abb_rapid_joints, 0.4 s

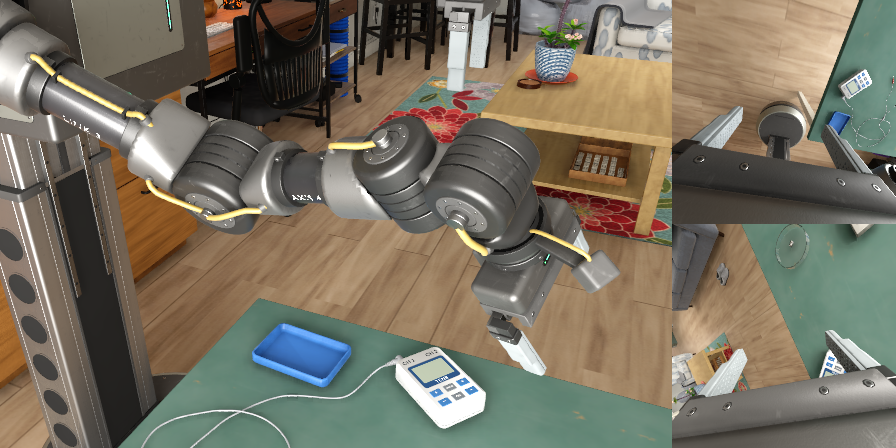R joints 57 -14 25 61 10 -95 1, 761 -163 960, 36 44 -82, -21 -82 -53, 110. L joints 119 6 -111 71 -84 33 152, 589 105 1121, 0 0 -100, 0 -100 0, 110. Torso joints 741. Camera 767 -719 1343, -36 80 -48, 91 41 0
T_ROB_R: MoveAbsJ [57.2,-13.9,24.7,61.4,10.0,-95.2,0.7], vmax, fine, tool0;
T_ROB_R: g_MoveTo 110.0;
T_ROB_L: MoveAbsJ [119.0,5.5,-110.9,70.6,-83.7,32.9,151.6], vmax, fine, tool0;
T_ROB_L: g_MoveTo 110.0;
Set_torso [740.6];

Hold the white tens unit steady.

T_ROB_R: MoveAbsJ [60.5,-11.9,16.4,49.4,15.9,-102.1,16.7], vmax, fine, tool0;
T_ROB_L: MoveAbsJ [119.1,5.4,-110.9,70.4,-83.8,33.1,151.5], vmax, fine, tool0;
Set_torso [739.7];
